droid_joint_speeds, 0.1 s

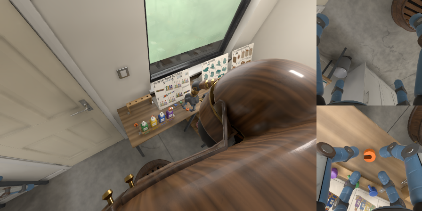R joints 91 86 -133 102 75 -49 -59, 406 -630 859, 0 1 -100, 24 97 1, 65, tips 0 -42 179, 42 0 179, 0 42 179, -42 0 179. L joints -75 -66 103 137 82 -115 117, 366 514 1194, 0 0 -100, 0 -100 0, 195, tips 0 110 179, 110 0 179, 0 -110 179, -110 0 179. Torso joints 498. Base. Head -35 55. Camera 92 -42 1732, 47 -33 -82, -57 -82 0

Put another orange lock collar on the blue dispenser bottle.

[-0.02, -0.07, -0.02, -0.07, -0.04, 0.02, -0.01, 0.68, 0.000, 0.025, -0.005, -0.025, 0.000, -0.005, 0.000, -0.012, 0.000, 0.016, 0.003, -0.001, 0.00, 0.00, 0.00, 0.00, 0.00, 0.00, 0.00, 0.00, 0.000, 0.000, 0.000, 0.000, 0.000, 0.000, 0.000, 0.000, 0.000, 0.000, 0.000, 0.000, -0.002, 0.000, 0.000, 0.00, 0.00, 0.00]
